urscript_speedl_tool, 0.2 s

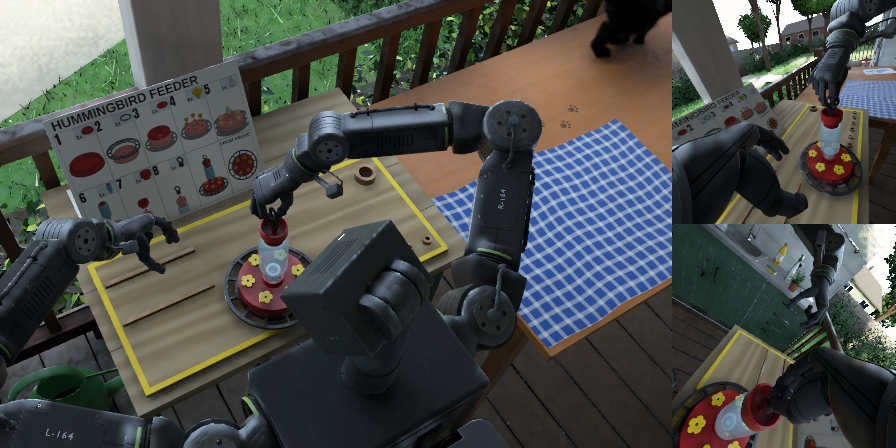R -31 1013 744, 0 100 0, -96 0 -27, 1, tips 13 31 104, 19 42 104, 6 47 104, -8 35 50, -18 34 46. L -209 1003 648, 49 87 -8, -15 0 -99, 50, tips 13 -8 104, 20 -71 105, 5 -71 105, -8 -34 55, -18 -33 50. Base. Camera 1281, 7 81 59, 100 -8 0

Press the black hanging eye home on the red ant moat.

speedl(in_tool([-0.003, 0.000, -0.013, 0.00, 0.00, 0.00]), a=5) # right
rq_move(255) # right
set_thumb([0.000, 0.000, 0.000]) # right
set_index([0.000, 0.000, 0.000]) # right
set_middle([0.000, 0.000, 0.000]) # right
set_ring([0.000, 0.000, 0.000]) # right
set_little([0.000, 0.000, 0.000]) # right
speedl(in_tool([0.000, 0.000, 0.000, 0.00, 0.00, 0.00]), a=5) # left
rq_move(97) # left
set_thumb([0.000, 0.000, 0.000]) # left
set_index([0.000, 0.000, 0.000]) # left
set_middle([0.000, 0.000, 0.000]) # left
set_ring([0.000, 0.000, 0.000]) # left
set_little([0.000, 0.000, 0.000]) # left
set_base([0.000, 0.000, 0.00])
